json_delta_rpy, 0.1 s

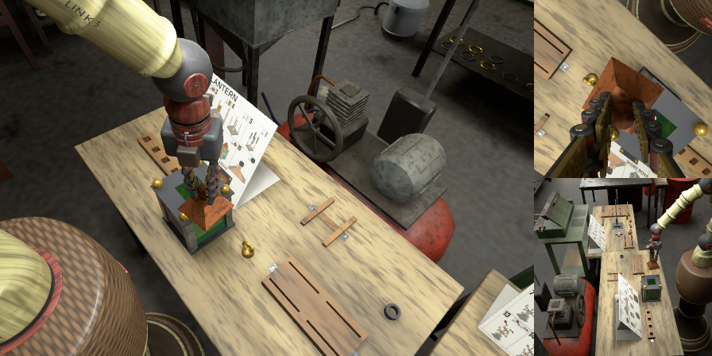R 387 -108 312, 0 -1 -100, -54 84 -1, 22. Camera 139 -424 863, 51 34 -79, 61 -79 6

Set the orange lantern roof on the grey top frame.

{"arm": {"position": {"x": 9.0, "y": 21.3, "z": -1.7}, "rotation": {"roll": 0.0, "pitch": 0.0, "yaw": -2.0}, "grip": 0.10}}
